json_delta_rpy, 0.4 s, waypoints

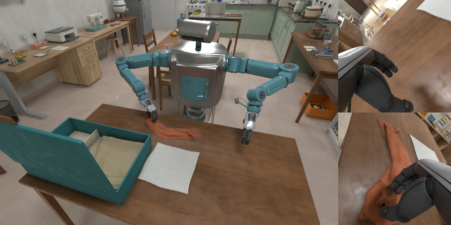R 439 -218 830, 0 0 -100, 54 84 0, 39, tips 15 20 124, 21 74 125, 4 74 125. L 529 347 902, 0 0 -100, -100 0 0, 64, tips 15 -7 124, 21 -86 125, 4 -86 126. Base. Camera 1305 206 1592, -75 -26 -60, -31 95 -2

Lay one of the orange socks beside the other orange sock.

{"right": {"position": {"x": -4.3, "y": -2.3, "z": 0.1}, "rotation": {"roll": 0.1, "pitch": -0.1, "yaw": 0.0}, "grip": 0.60, "thumb": {"thumb_x": 0.0, "thumb_y": -9.8, "thumb_z": 0.0}, "index": {"index_x": 0.0, "index_y": 9.0, "index_z": 0.0}, "middle": {"middle_x": 0.0, "middle_y": 9.0, "middle_z": 0.0}}, "left": {"position": {"x": -0.6, "y": -0.5, "z": -0.5}, "rotation": {"roll": 0.1, "pitch": 0.2, "yaw": 0.4}, "thumb": {"thumb_x": 0.1, "thumb_y": 0.2, "thumb_z": 0.0}, "index": {"index_x": -0.1, "index_y": 0.3, "index_z": 0.0}, "middle": {"middle_x": 0.0, "middle_y": -0.2, "middle_z": 0.0}}}
